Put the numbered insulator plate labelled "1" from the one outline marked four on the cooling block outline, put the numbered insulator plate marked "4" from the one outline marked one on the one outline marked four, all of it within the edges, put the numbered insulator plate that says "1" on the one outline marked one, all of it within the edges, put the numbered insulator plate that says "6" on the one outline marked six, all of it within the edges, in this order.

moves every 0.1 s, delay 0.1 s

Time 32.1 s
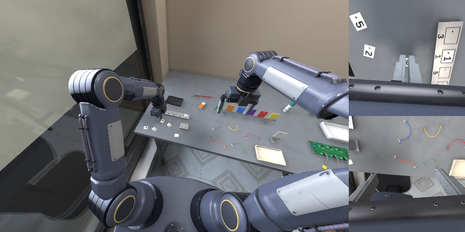C551 R567605338500600500600500490110e581536261 L479654366500600500540500592005e455548308

L508509495
L503506497
L500504498
L500503499
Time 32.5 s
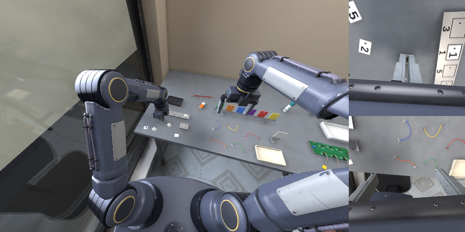C551 R567605338500600500600500490110e581536261 L482657365500600500540500592005e456549309

hold
L499502498499501500500
L499502496499504500500
L499502494500508500500
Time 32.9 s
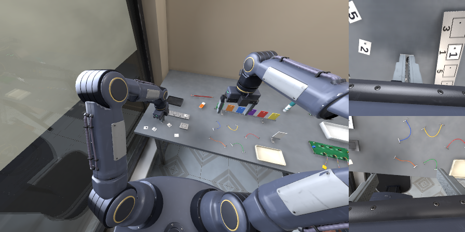C551 R567605338500600500600500490110e581536261 L482657365500600500543500590005e456549310

L498502491500512500500
L498502490499514500500
L498502489499516500500
L498502488500518500500
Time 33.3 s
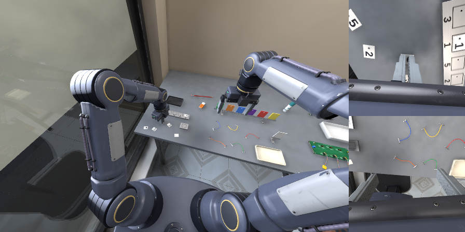C551 R567605338500600500600500490110e581537261 L481657361500600500563500578005e454548308

L498502488500518500500
L497502489499518500500
L497502488499518500500
L497502488499518500500
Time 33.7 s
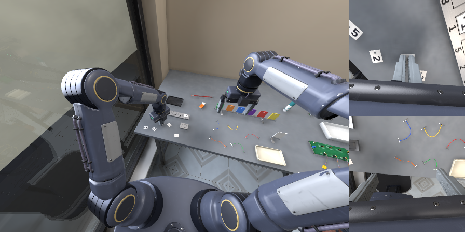C551 R567605338500600500600500490110e581536261 L481657357500600500580500561004e450547307

L498502488499518500500
L498502489500518500500
L498502488500518500500
L498502488499518500500
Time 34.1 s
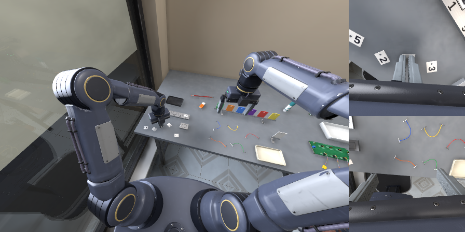C551 R567605338500600500600500490110e581537261 L480657352500600500594499534004e447546305

L497502488499518501500
L497502489500518501500
L498502489500518500500
L498502488499518500500
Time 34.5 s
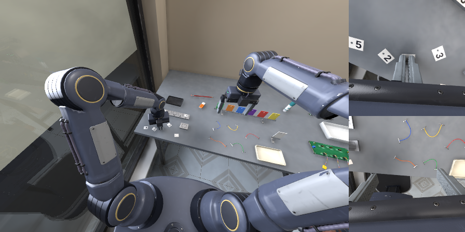C551 R567605338500600500600500490110e581536261 L479657348500600501600500507005e445545303

L497502488499518500500
L497502489499517500500
L498502489500516500500
L498502490500515500500
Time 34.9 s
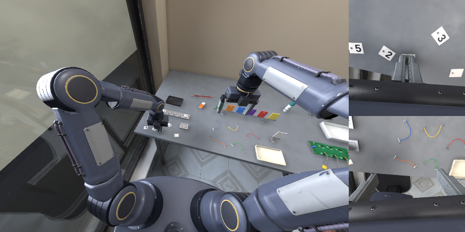C551 R567605338500600500600500490110e581537261 L479657345500600501598500482005e442544302

L498502492499511500500
L498502494499507500500
L499502496500504500500
hold
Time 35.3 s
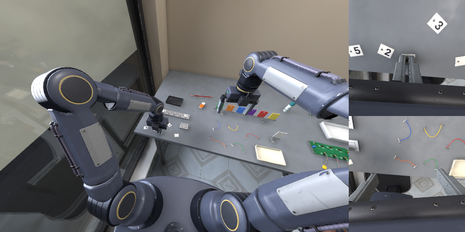C551 R567605338500600500600500490110e581536261 L478657343500600500596500473005e441544301

hold
hold
L499502496
L498502493
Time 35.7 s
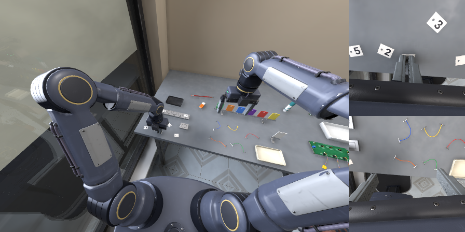C551 R567605338500600500600500490110e581536261 L478657343501600501596500473005e441544301

L498502491
L498502491
L498502491
L498502490
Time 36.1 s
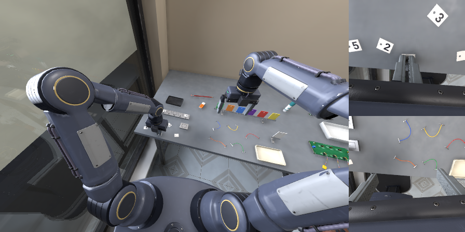C551 R567605338500600500600500490110e581536261 L478657340500600501596500473005e440543299

L498502489
L498502489
L498502490499501501500
L498502492
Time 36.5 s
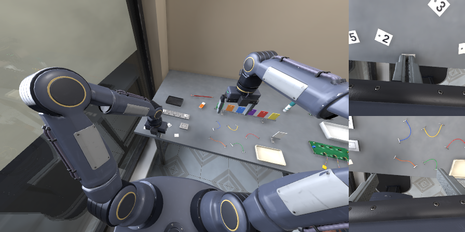C551 R567605338500600500600500490110e581536261 L477657336500600500596500472005e440542297

L498502493
L499502494
L499502496
L499502498500500500528
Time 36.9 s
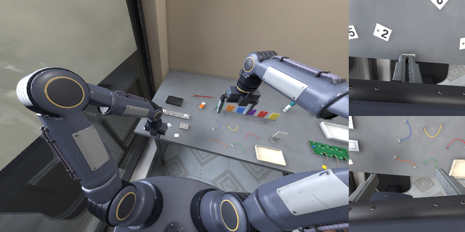C551 R567605338500600500600500490110e581536261 L477657335500600500596500472005e440541297

L499499498
L498495497
L498494494
L497496491
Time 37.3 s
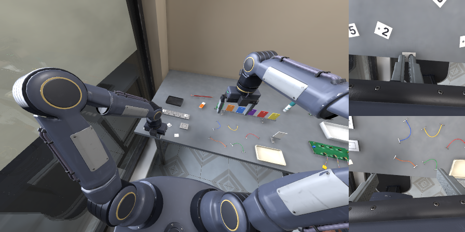C551 R567605338500600500600500490110e581536261 L477656333500600500596500472022e439541295

L498498491
L498499495
L499500497
hold
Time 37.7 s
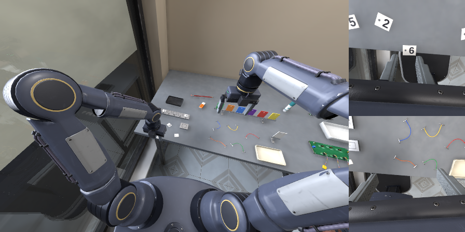C551 R567605338500600500600500490110e581537261 L476656331500600500596500472033e438540293

hold
hold
hold
L502500499500496500500
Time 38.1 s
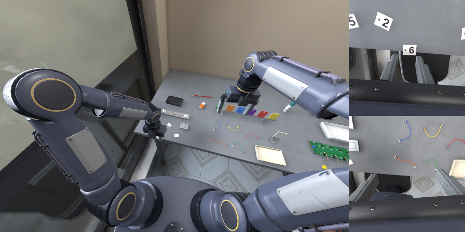C551 R567605338500600500600500490110e581536261 L476656331500600500596500472033e438540293

L503502498500493500500
L502503499500495500500
L501504499
L500503499
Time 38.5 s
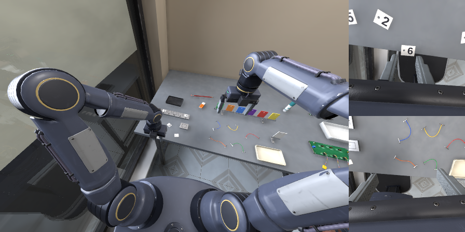C551 R567605338500600500600500490110e581536261 L477657331500600500598500478033e439540294

L500502499
hold
hold
L499500499500500500489
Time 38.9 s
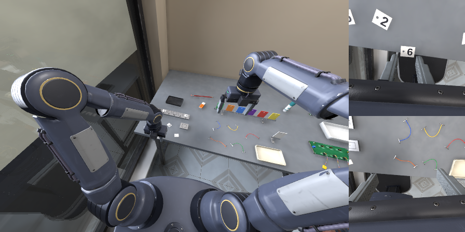C551 R567605338500600500600500490110e581536261 L477658331500600500598500478033e440540295

hold
hold
hold
hold
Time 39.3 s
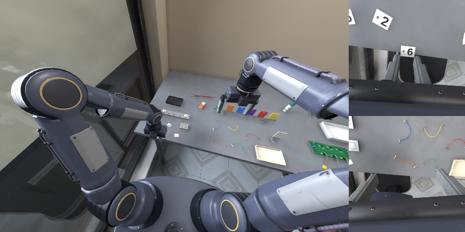C551 R567605338500600500600500490110e581536261 L477658331500600500598500478024e440540295

hold
L500499500
L500496500
L501492500
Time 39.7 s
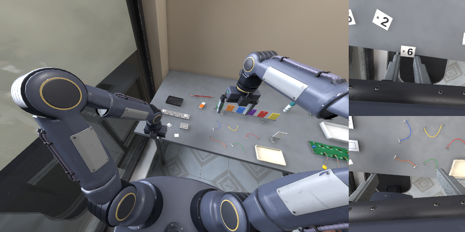C551 R567605338500600500600500490110e581536261 L477657331500600500598500478024e439540295

L505490505
L510489512
L517488521500501500500
L522488527500502500500
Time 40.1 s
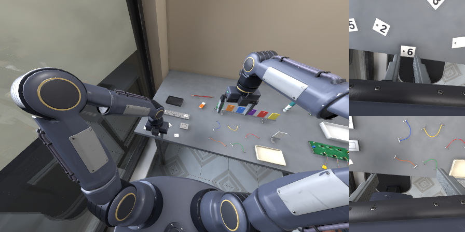C551 R567605338500600500600500490110e581536261 L483652338500600500597500478024e441541296

L525489531500502500500
L526491533500502500500
L528493534
L528495534501501499500
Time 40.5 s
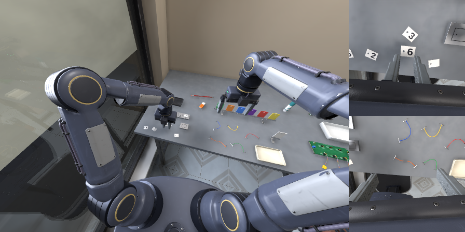C551 R567605338500600500600500490110e581536261 L493649351500600499597500475024e449546305

L527497533501502499500e517518525
L527498534500502500500
L525501532
L522502527501501500500
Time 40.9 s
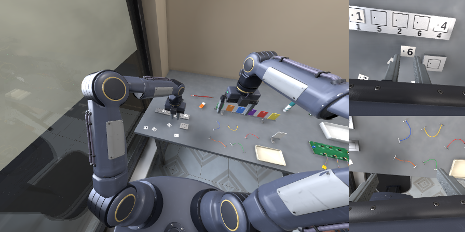C551 R567606338500600500600500490110e581536261 L505648366500600499596500473024e457554316

L516503520
L510503513501501500500
L505502506
L501500501
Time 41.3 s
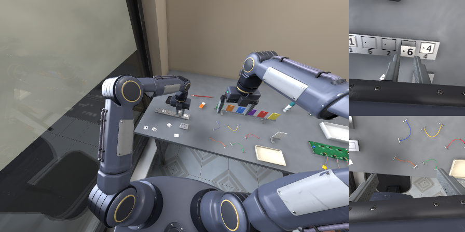C551 R567606338500600500600500490110e581536261 L510650373499600500596500472024e462559320

hold
hold
hold
L499507499500500499500
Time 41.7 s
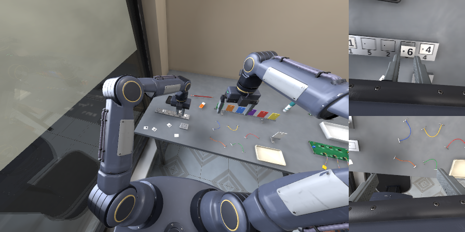C551 R567606338500600500600500490110e581536261 L510650373500600500596500472024e462559320

L499514499
L499512499
L499506499
L499502499
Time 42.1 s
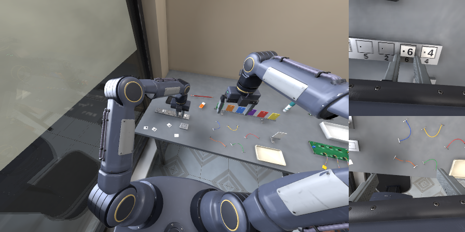C551 R567606338500600500600500490110e581536261 L510655373500600500596500472024e463561321

L499501499500500500504
hold
hold
L500496499
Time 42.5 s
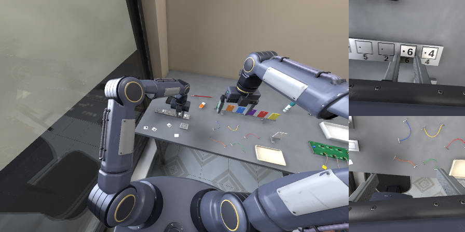C551 R567606338500600500600500490110e581536261 L510655373500600500596500472027e463561321

L500492499
L500491499
L499492500
L499495499
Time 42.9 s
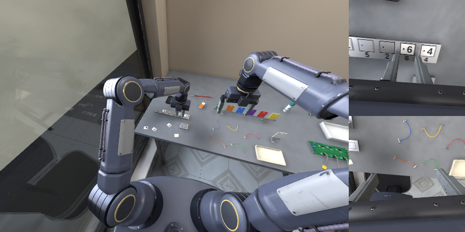C551 R567606338500600500600500490110e581536261 L510652373500600500596500472028e462560320

hold
hold
hold
hold
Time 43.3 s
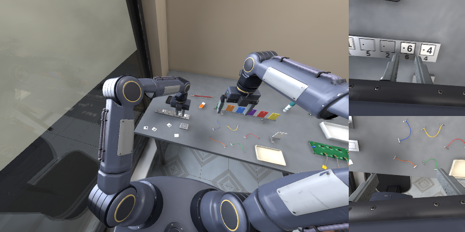C551 R567606338500600500600500490110e581536261 L510652373500600500596500472028e462560320

L499490498500500500540
L499481497500500500540
L499472494500500500540
L499467491500500500540
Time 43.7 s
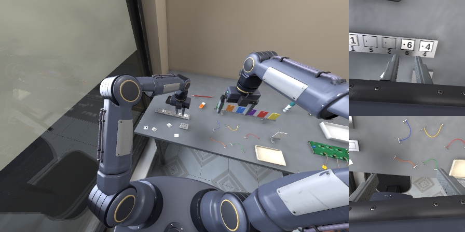C551 R567606338500600500600500490110e581536261 L510642371500600500596500472032e461557317

L499463489500500500540
L498463487500500500540
L498464487
L498469487
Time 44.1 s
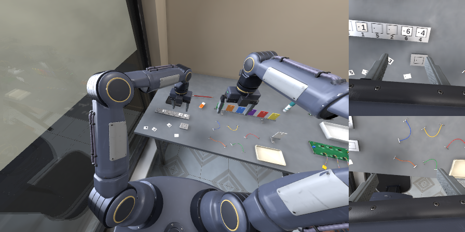C551 R567606338500600500600500490110e581536261 L509627366500600500596500472075e458550310

L499477489
L499486491
L499493494
hold
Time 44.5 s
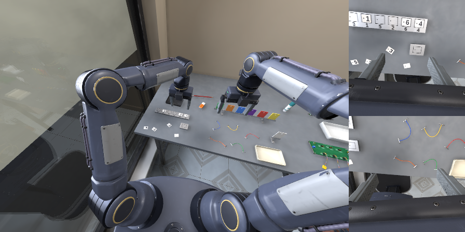C551 R567606338500600500600500490110e581536261 L509621363500600500596500472079e456547307

hold
hold
hold
hold
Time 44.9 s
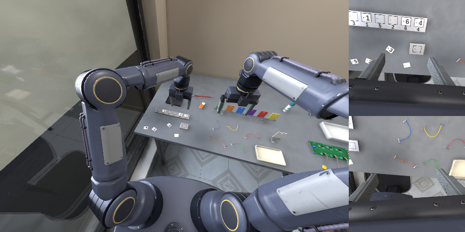C551 R567606338500600500600500490110e581536261 L509621363500600500596500472079e457547307

hold
hold
hold
hold
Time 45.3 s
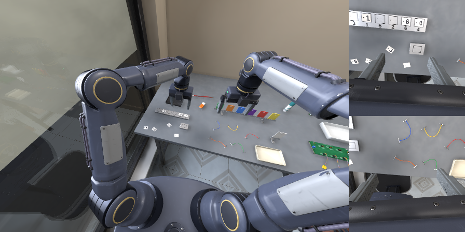C551 R567606338500600500600500490110e581536261 L509622363500600500596500472079e457547307

hold
hold
hold
hold
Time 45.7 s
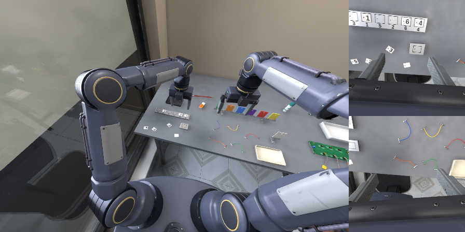C551 R567606338500600500600500490110e581536261 L509622363500600500596500472079e457547307

hold
hold
hold
hold
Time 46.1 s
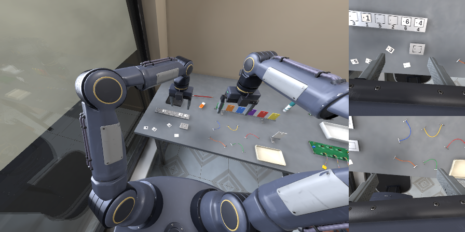C551 R567606338500600500600500490110e581536261 L509622363500600500596500472079e457547307

hold
hold
hold
hold
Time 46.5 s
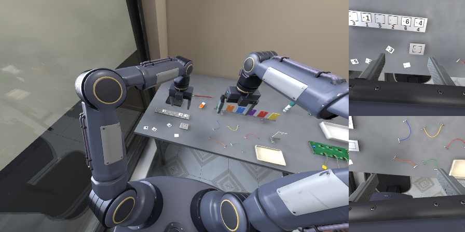C551 R567606338500600500600500490110e581536261 L509622363500600500596500472079e457547307

done
